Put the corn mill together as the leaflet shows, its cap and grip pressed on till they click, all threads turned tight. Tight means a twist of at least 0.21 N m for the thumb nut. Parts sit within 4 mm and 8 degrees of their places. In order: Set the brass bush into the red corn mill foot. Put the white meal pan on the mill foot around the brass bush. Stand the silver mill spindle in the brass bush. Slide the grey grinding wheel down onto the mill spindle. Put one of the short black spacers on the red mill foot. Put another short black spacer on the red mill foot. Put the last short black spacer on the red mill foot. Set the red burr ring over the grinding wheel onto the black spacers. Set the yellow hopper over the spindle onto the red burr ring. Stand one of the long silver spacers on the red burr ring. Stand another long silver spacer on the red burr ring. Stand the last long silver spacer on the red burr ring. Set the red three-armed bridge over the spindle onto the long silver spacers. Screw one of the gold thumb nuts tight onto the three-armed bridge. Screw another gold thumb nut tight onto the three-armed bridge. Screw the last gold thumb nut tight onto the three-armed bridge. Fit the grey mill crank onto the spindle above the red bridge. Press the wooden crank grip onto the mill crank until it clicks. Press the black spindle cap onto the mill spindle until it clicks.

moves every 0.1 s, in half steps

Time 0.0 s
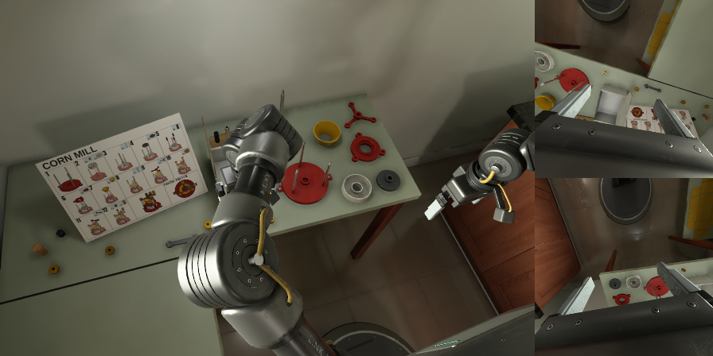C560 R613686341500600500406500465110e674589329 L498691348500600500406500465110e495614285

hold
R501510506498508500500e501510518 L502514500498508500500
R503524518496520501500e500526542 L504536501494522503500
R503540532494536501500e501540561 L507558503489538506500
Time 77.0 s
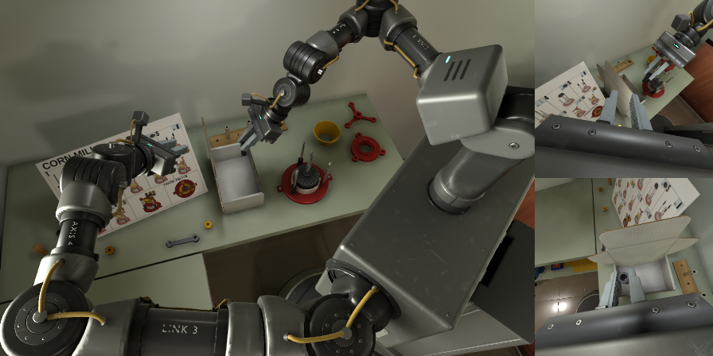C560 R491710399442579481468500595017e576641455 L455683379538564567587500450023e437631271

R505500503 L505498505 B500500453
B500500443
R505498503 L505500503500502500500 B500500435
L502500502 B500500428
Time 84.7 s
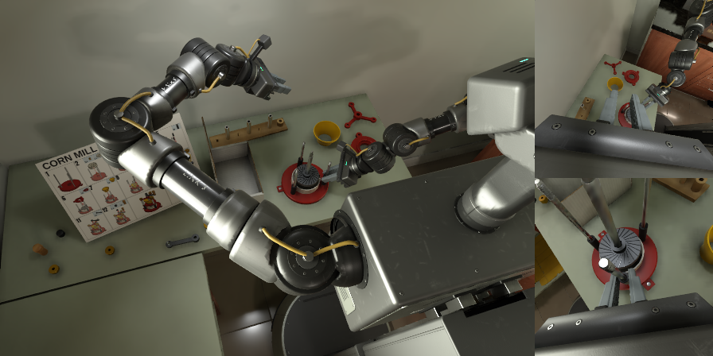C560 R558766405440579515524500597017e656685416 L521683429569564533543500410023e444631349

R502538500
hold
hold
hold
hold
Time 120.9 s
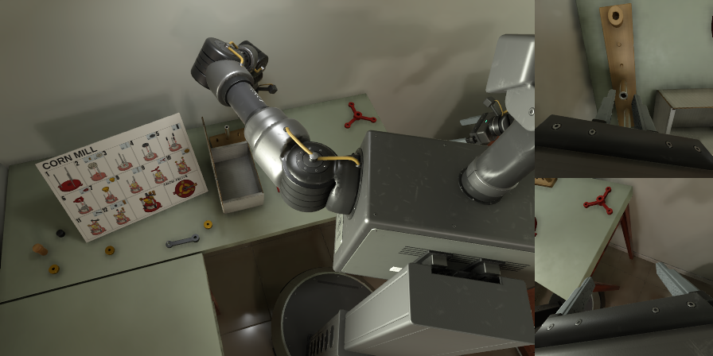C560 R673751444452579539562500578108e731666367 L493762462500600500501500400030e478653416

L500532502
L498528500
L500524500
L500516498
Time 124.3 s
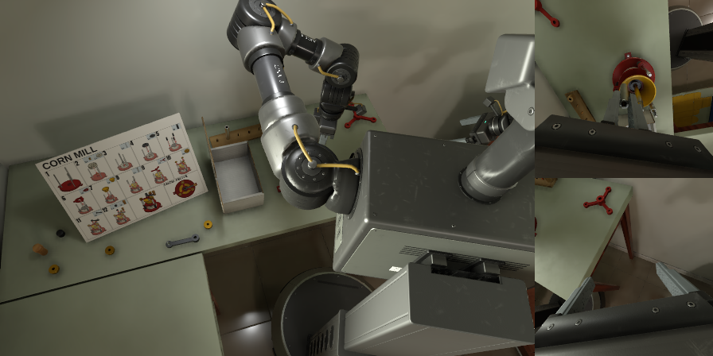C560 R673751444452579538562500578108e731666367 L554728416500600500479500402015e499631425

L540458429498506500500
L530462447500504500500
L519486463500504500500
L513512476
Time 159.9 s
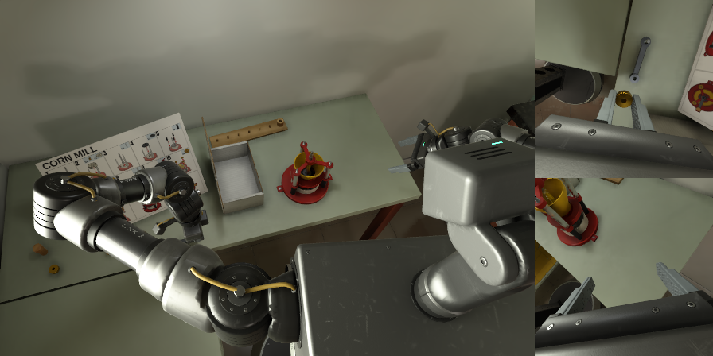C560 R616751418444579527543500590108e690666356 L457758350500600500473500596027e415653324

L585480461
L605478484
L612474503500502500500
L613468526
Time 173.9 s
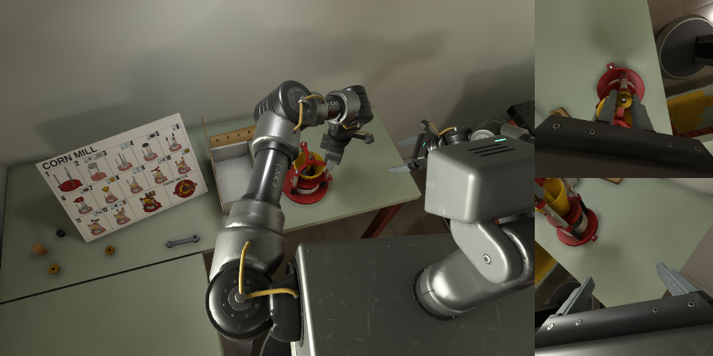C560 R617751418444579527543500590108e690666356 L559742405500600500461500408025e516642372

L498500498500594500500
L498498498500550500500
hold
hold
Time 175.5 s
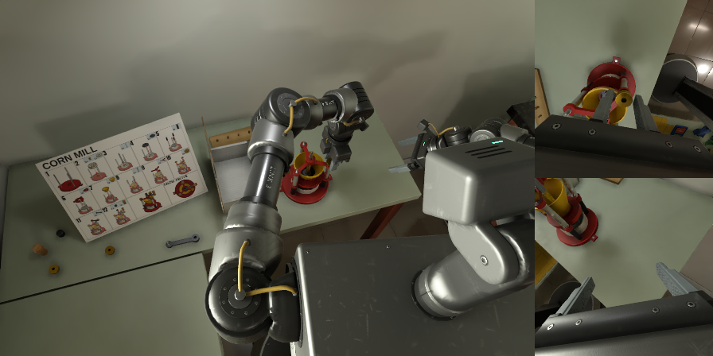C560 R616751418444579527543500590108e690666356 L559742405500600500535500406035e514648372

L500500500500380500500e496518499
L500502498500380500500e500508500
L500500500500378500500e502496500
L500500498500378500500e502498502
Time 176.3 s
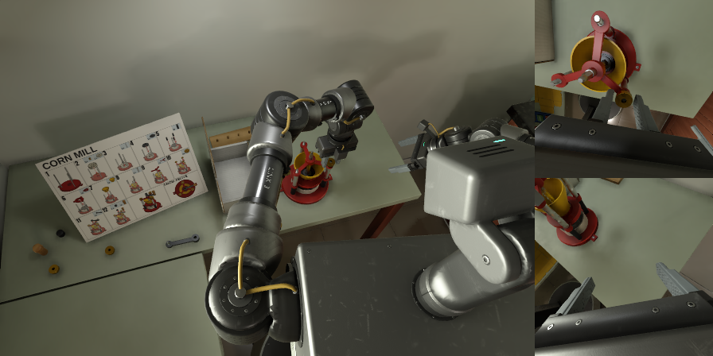C560 R616751418444579527543500590108e690666356 L559742405500600500596500529035e513650372

L500500498500380500500e502496502
L500500500500380500500
L500500500500380500500e500504500
L498500500500380500500e502496502
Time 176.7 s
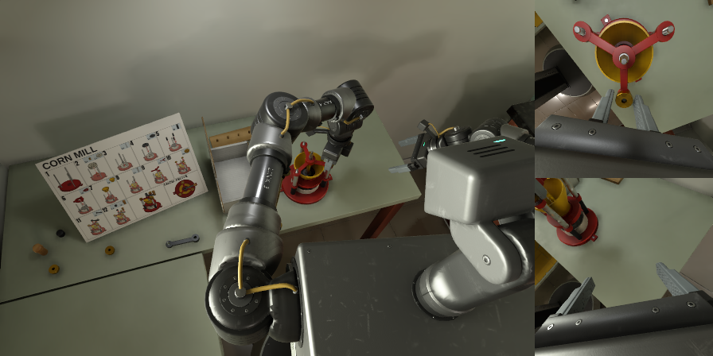C560 R616751418444579527543500590108e690666356 L559742405500600500538500593035e513651372

L500498500500380500500e504490501
L500498498500378500500
L500498500500378500500e500502500
L498502498500378500500e498502500
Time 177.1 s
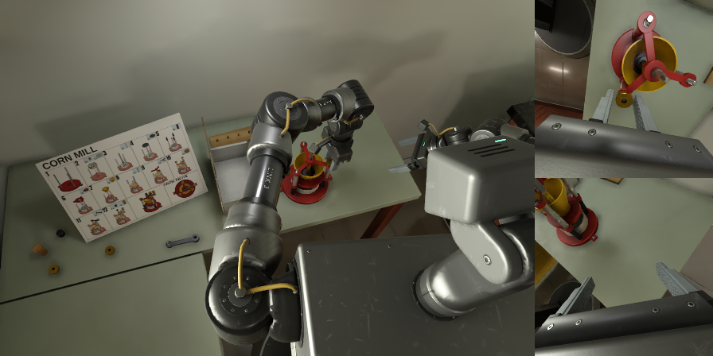C560 R616751418444579527543500590108e690666356 L559742405500600500460500592035e513651372

L500500500500378500500e502494500
L500500498500378500500e500500500
L500498500500380500500
L500500500500406500500
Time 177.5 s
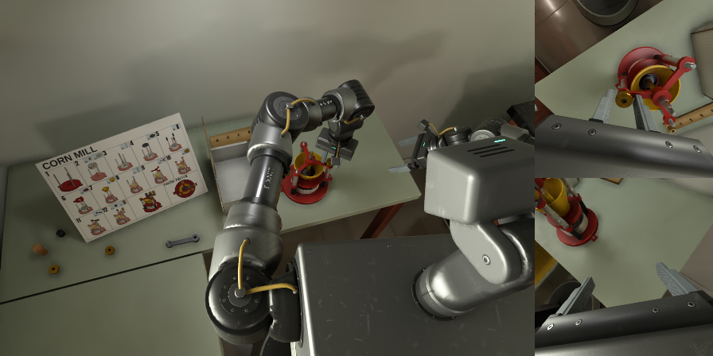C560 R617751418444579527543500590108e690666356 L559742405500600500406500535035e514651372

L498500500500450500500
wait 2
L500500498500500500500
hold
L500500500
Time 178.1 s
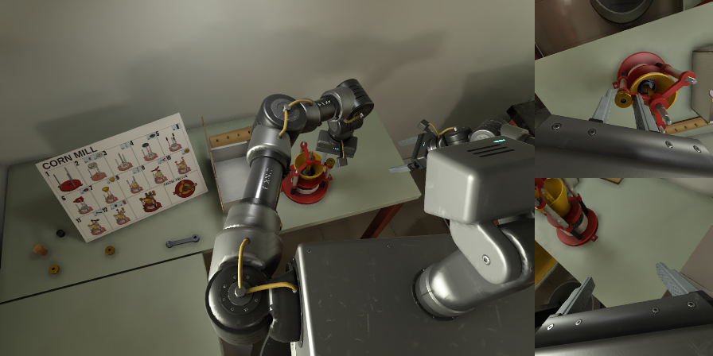C560 R616751418444579527543500590108e690666356 L559742405500600500403500522035e513652372

L500500500500500500481
hold
hold
hold
hold
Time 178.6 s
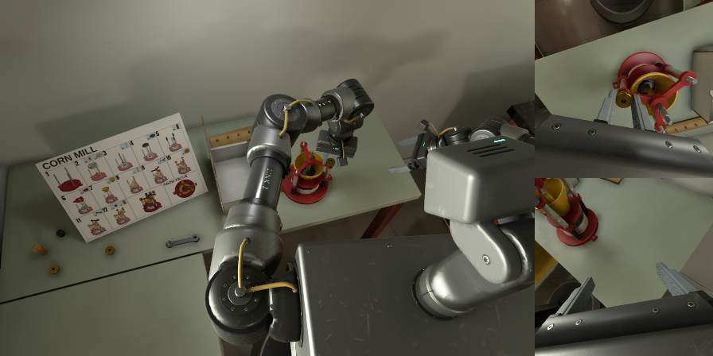C560 R617751418444579527543500590108e690666356 L559742405500600500403500522027e513652372

hold
L500500500500510500500
L500500500500550500500e502484500
L500500500500590500500
L500500500500614500500
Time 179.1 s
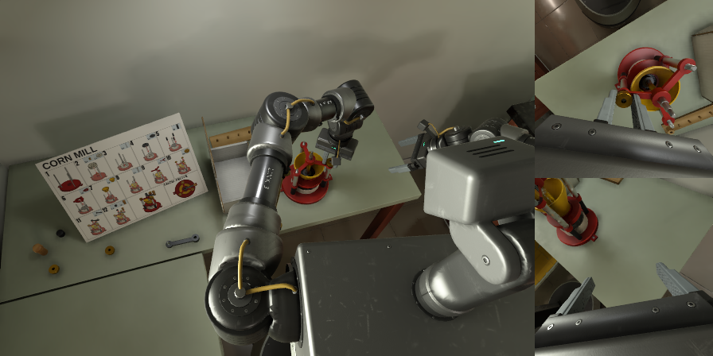C560 R616751418444579527543500590108e690666356 L559742405500600500413500549027e514650372

L500500500500618500500e508468501
L500500500500620500500
L500500500500622500500
L500500500500620500500
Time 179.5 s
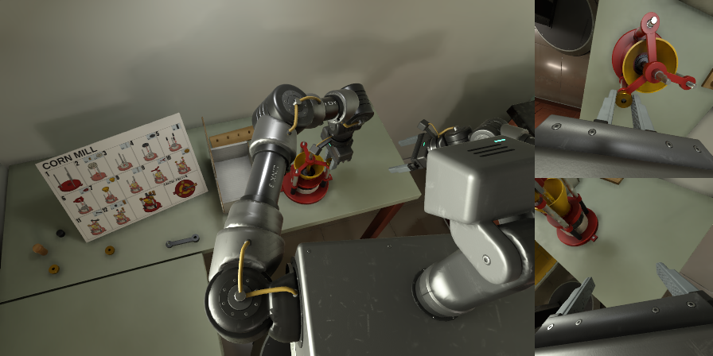C560 R616751418444579527543500590108e690666356 L559742405500600500474500597027e515644372

L500500500500620500500e508480499
L500500500500622500500e504490501
L500500498500620500500e498502498
L500500498500620500500e498504500
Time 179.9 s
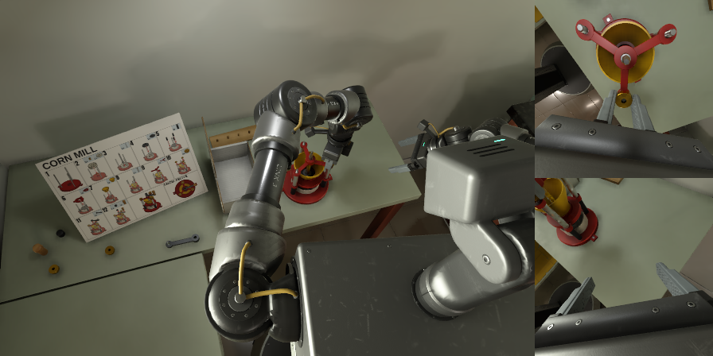C560 R616751418444579527543500590108e690666356 L559742405500600500551500586027e516642372

L500500498500620500500e498502500
L500500498500620500500e502498500
L500500498500622500500e500502500
L500500498500622502500e502502502
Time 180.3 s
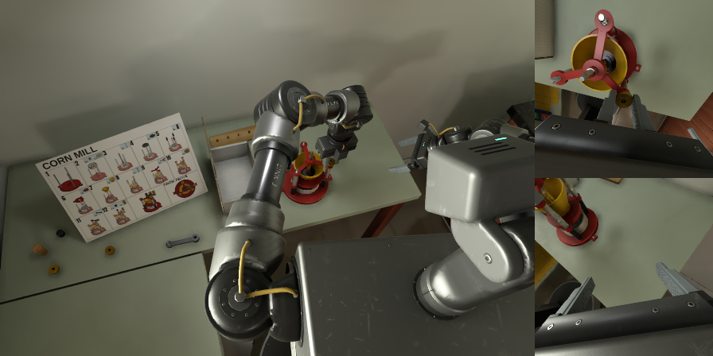C560 R616751418444579527543500590108e690666356 L559742405500600500597500524027e516642372

L500500498500620500500e500500500
L500500498500620500500e500500500
L500500498500620500500e500502500
L500500498500622500500e498504502
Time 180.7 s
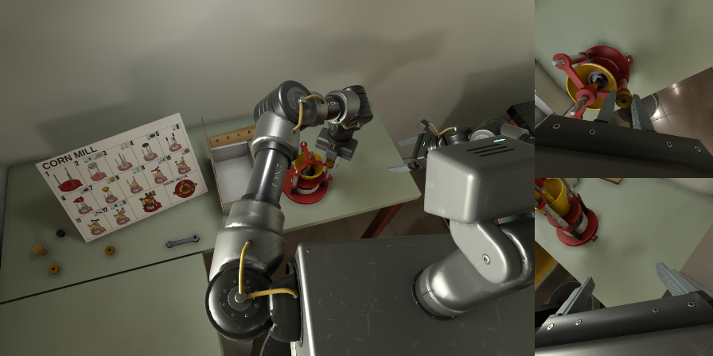C560 R617751418444579527543500590108e690666356 L559742405500600500585500448027e516642372

L500500498500622502500e504502499
L500500498500620502500e504502499
L500500498500620500500e502498500
L500500498500620500500e500500500
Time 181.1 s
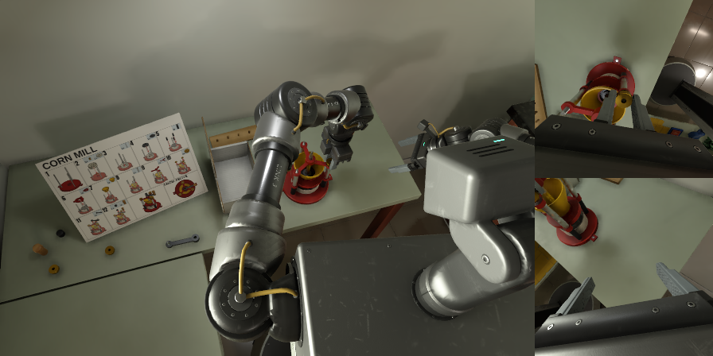C560 R616751418444579527543500590108e690666356 L560742405500600500531500405027e516642372

L498500498500620500500e498500500
L498500498500620500500
L498500500500610500500
L498500500500574500500
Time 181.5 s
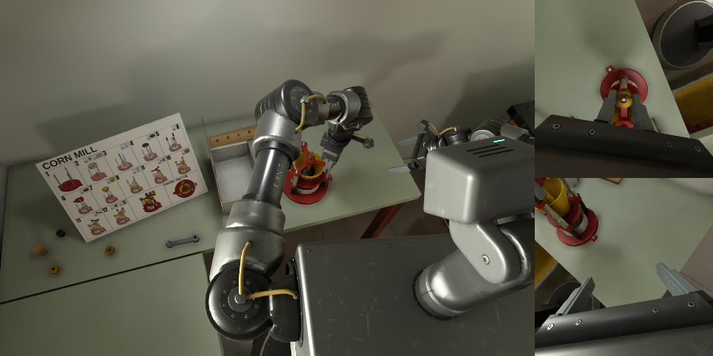C560 R616751418444579527543500590108e690666356 L559742405500600500446500416027e517640372

hold
hold
hold
L500500500500500500510
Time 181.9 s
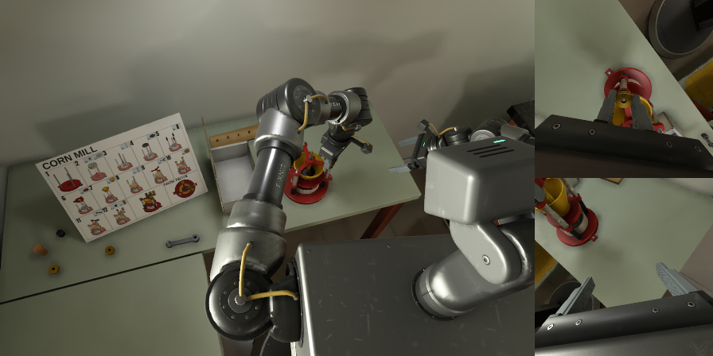C560 R617751418444579527543500590108e690666356 L559742405500600500435500424027e518639372

L500500500500500500508
hold
hold
hold
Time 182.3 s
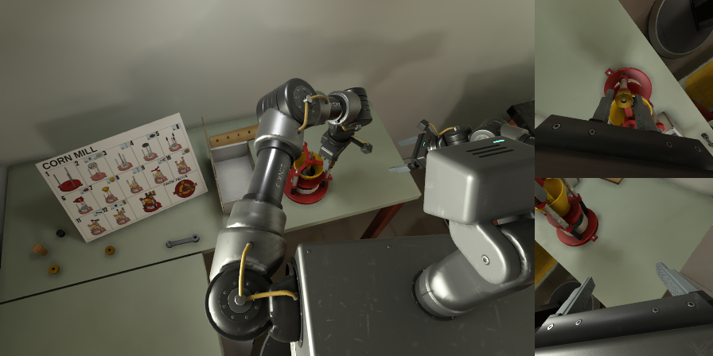C560 R616751418444579527543500590108e690666356 L559742405500600500435500424035e518640372

L500498498500472500500
L500498498500428500500
L498500500500394500500
L498502500500382500500
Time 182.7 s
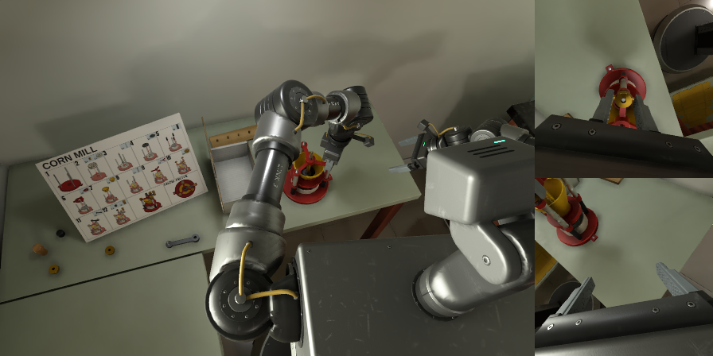C560 R617751418444579527543500590108e690666356 L560742405500600500469500405035e516642372

L498500500500382500500
L500500500500380500500
L500500500500380500500
L500500498500380502500
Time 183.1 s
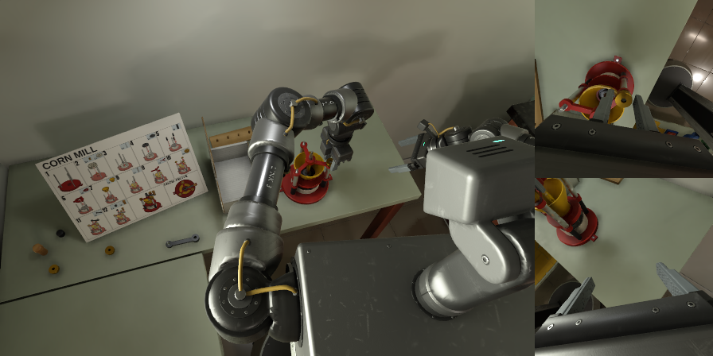C560 R616751418444579527543500590108e690666356 L559742405500600500536500407035e514648372

L500500500500380502500e499516496
L500500500500380500500e500504500
L500500500500380500500e500496498
L500500498500380500500e500498500
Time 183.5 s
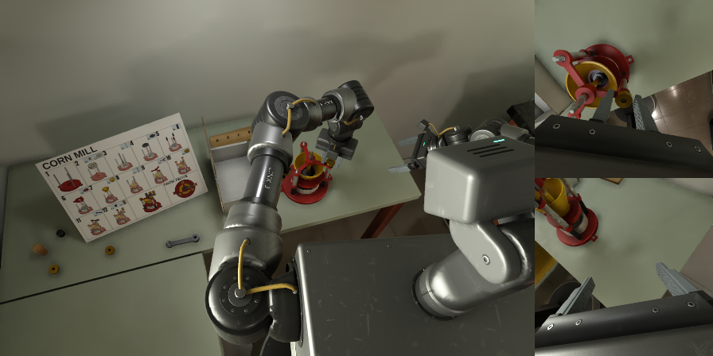C560 R616751418444579527543500590108e690666356 L559742405500600500592500461035e514650372

L500498500500382500500e500500500
L500500498500380500500e498502500
L498500500500380500500e498502500
L500500500500378500500e500500500
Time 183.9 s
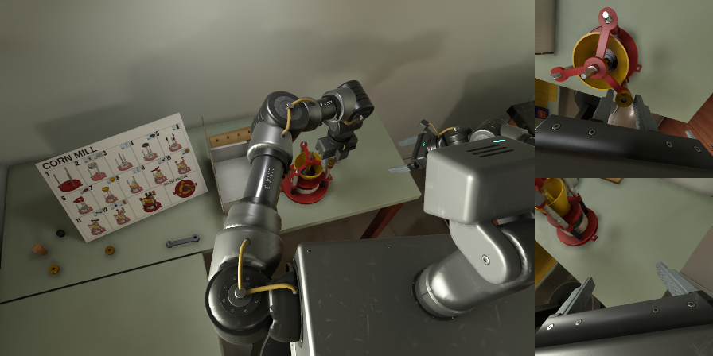C560 R616751418444579527543500590108e690666356 L559742405500600500593500538035e514650372

L500500500500380500500e500500500
L500500498500380500500e502496502
L500498498500380500500
L500498500500378500500e500500500
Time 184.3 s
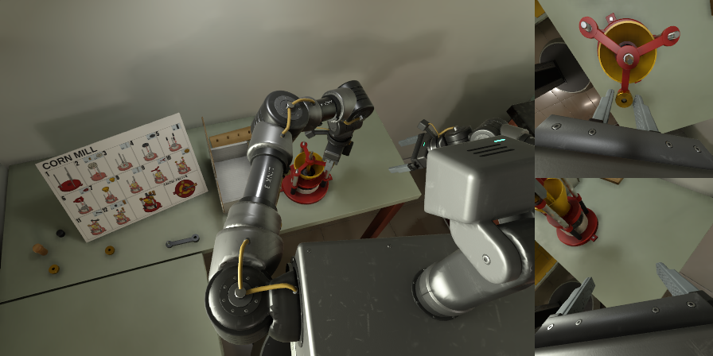C560 R617751418444579527543500590108e690666356 L559742405500600500528500596035e513650372

L500502500500380500500e502500500
L500500500500380500500e504492501
L500500498500382500500e500496500
L500498500500380500500e500502500
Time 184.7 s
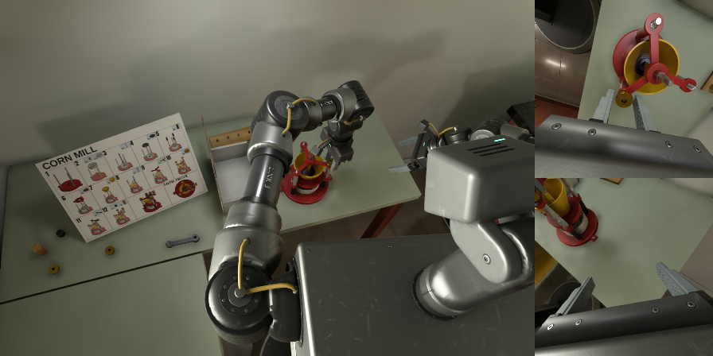C560 R617751418444579527543500590108e690666356 L560742405500600500452500588035e514650372

L498500500500380500500e502504502
L498500500500380500500e500502500
L498500500500408500500
L500500498500450500500
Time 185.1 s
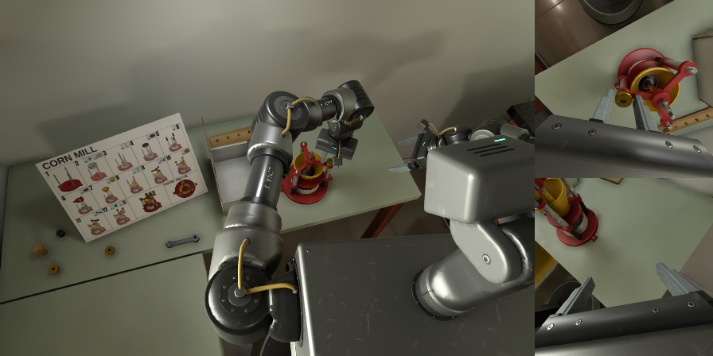C560 R616751418444579527543500590108e690666356 L559742405500600500405500531035e514650372

hold
hold
L500500500500500500481
hold
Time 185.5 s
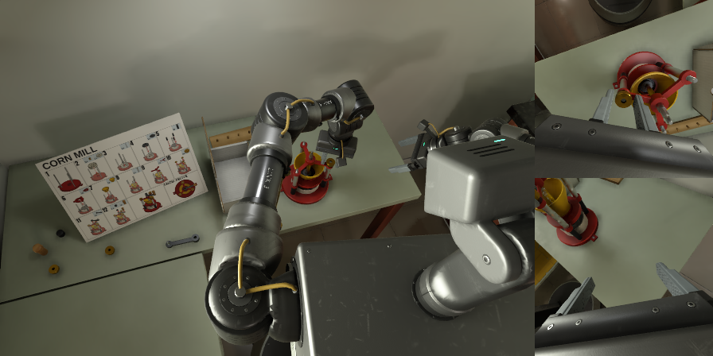C560 R616751418444579527543500590108e690666356 L559742405500600500403500525035e514651372

hold
hold
hold
L500500500500528500500
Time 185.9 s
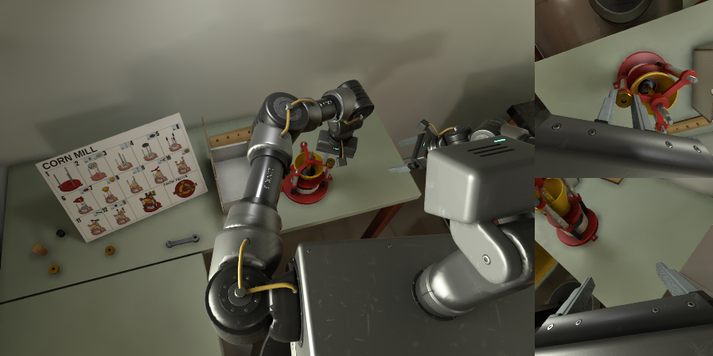C560 R616751418444579527543500590108e690666356 L559742405500600500403500525026e514651372

L500500500500572500500
L500500500500606500500e508468501
L500500500500618500500
L500500500500620500500
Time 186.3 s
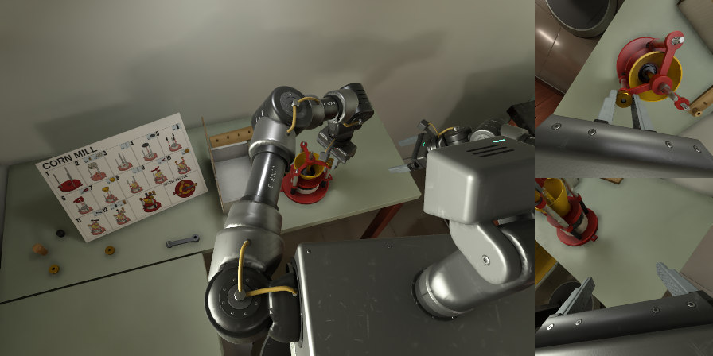C560 R616751418444579527543500590108e690666356 L559742405500600500440500580026e515646372

L500500500500620500500
L500500500500620500500
L500500500500620500500e506490501
L500500498500622500500e502496502
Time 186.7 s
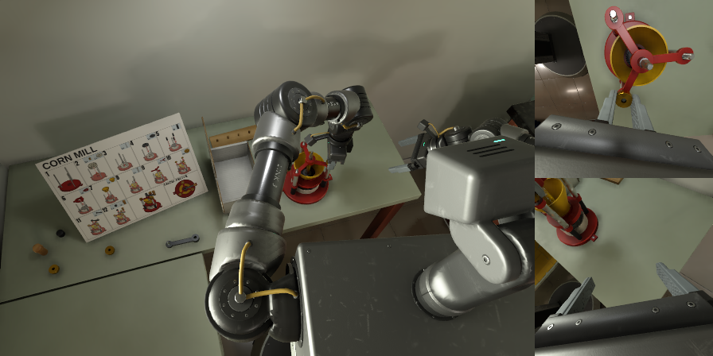C560 R616751418444579527543500590108e690666356 L559742405500600500516500599025e516642372

L500500500500620500500e500504500
L500500500500620500500e502502498
L500500500502620500500e496504503
L500500500500620500500e500500502
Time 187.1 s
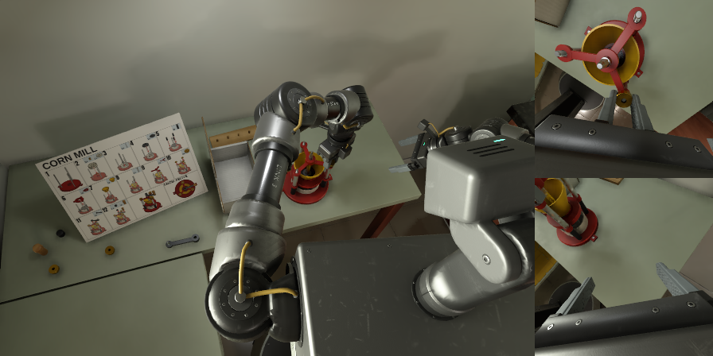C560 R616750418444579527543500590108e690666356 L559742405500600500575500566025e516643372

L500500500500622500500e502500500
L500500500500622500500e502498502
L500500500500622500500e500498502
L500500500500620500500e500502500
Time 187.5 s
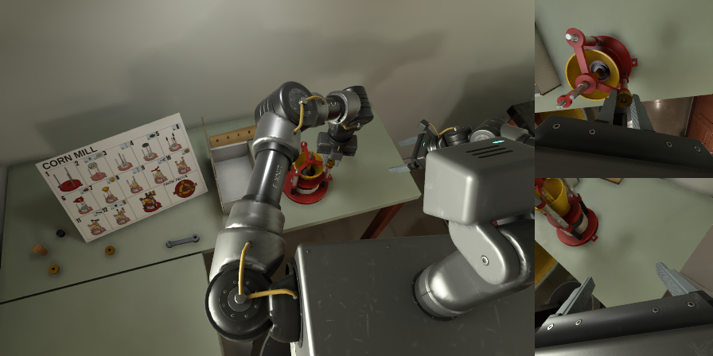C560 R616751418444579527543500590108e690666356 L559742405500600500598500482025e517642372

L500500500500622500500e500500500
L500500500500620500500e500498502
L500500500500620500500e500502500
L500500500500620500500e500502498
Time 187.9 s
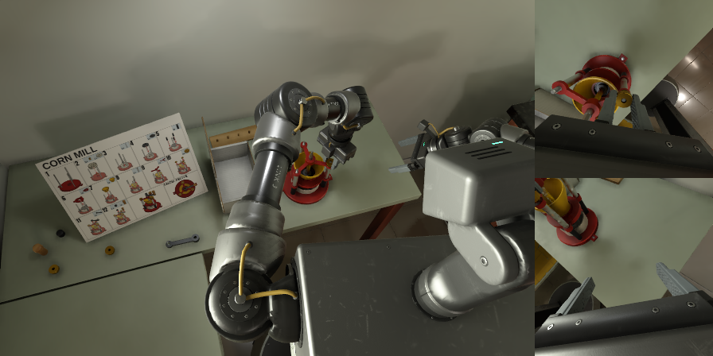C560 R616751418444579527543500590108e690666356 L559742405500600500556500417025e517643372

L500500500500622500500e500500500
L500500498500622500500e500498500
L500500498500620500500e500496502
L500500498500620500500e498498502
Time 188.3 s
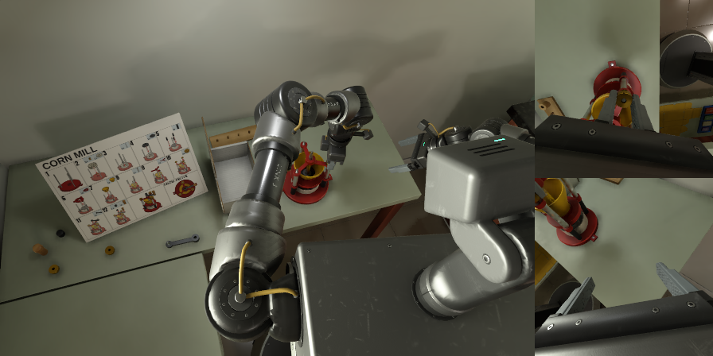C560 R616751418444579527543500590108e690666356 L559743405500600500480500402025e516642372

L500500500500620500500
L500500500500594500500
L500500500500552500500
hold
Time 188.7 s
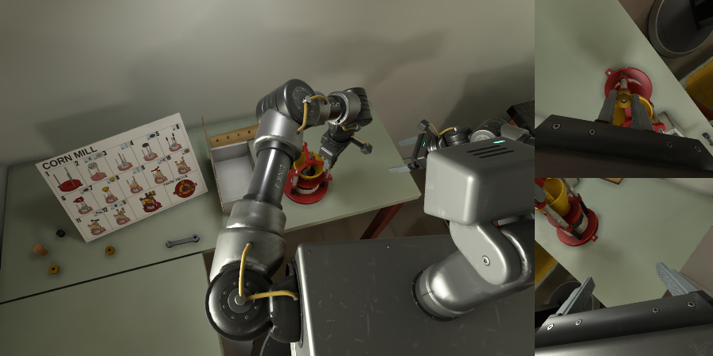C560 R617751418444579527543500590108e690666356 L559743405500600500434500425025e517640372

hold
hold
L500500498500500500510
hold
hold
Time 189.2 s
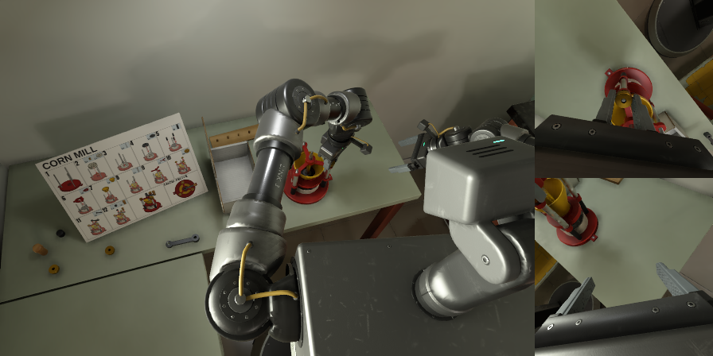C560 R616751418444579527543500590108e690666356 L559743405500600500433500425035e517640372

hold
L498498500500490500500
L498498500500450500500
L500500500500410500500
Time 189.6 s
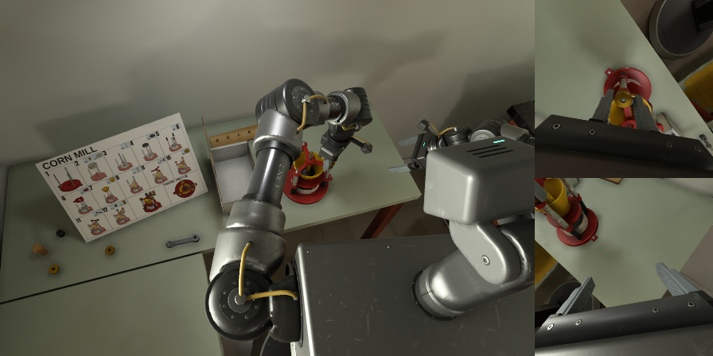C560 R616751418444579527543500590108e690666356 L559742405500600500442500419035e517641372

L500500500500384500500
L500500500500380500500
L498500500500378500500
L500500500500378500500
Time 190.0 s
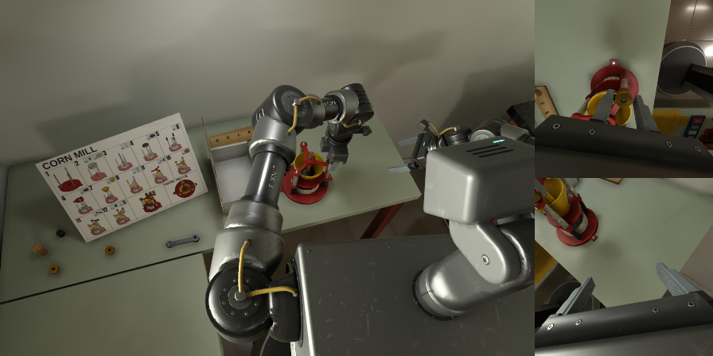C560 R616751418444579527543500590108e690666356 L559742405500600500515500401035e515646372

L500500498500380500500
L500500498500380500500e496520501
L500500498500378500500e498508500
L500500500500380500500e502498500
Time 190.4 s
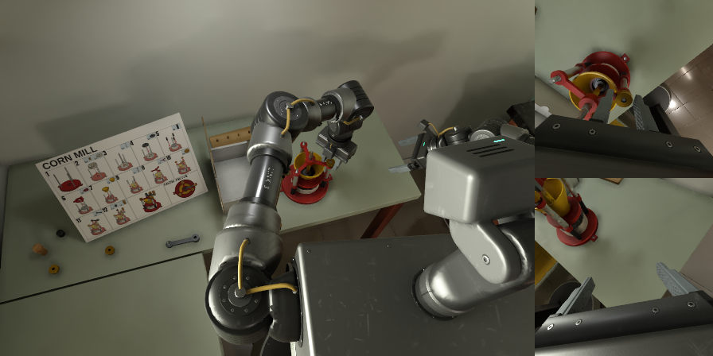C560 R616751418444579527543500590108e690666356 L559742405500600500582500442035e513650372

L500500500500380500500
L500500500500380500500e500502500
L500502500500380500500e502496500
L500498500500380500500e500492500
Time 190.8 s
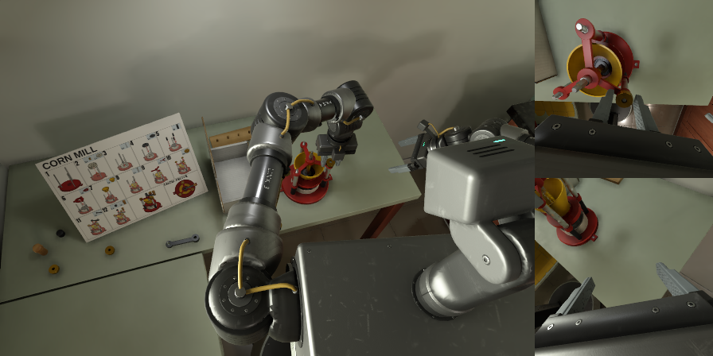C560 R616751418444579527543500590108e690666356 L559743405500600500600500508035e514651372

L500498498500380500500e498500500
L500500498500380500500e502502502
L500500500500380500500e502500500
L500500500500378500500e502500500
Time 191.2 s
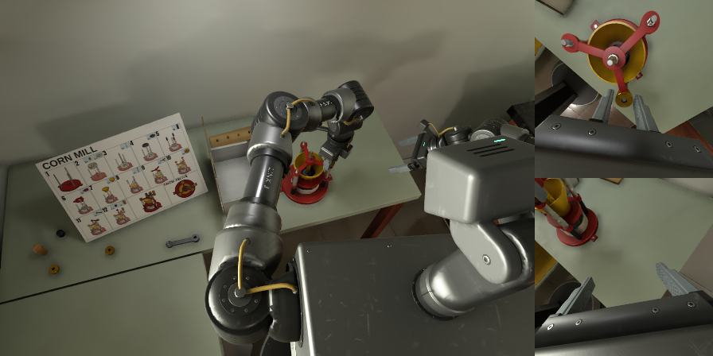C560 R616751418444579527543500590108e690666356 L559742405500600500556500583035e514650372

L498500500500380500500e500496500
L498500500500380500500
L500500500500378500500e500504500
L500500498500378500500e500502500
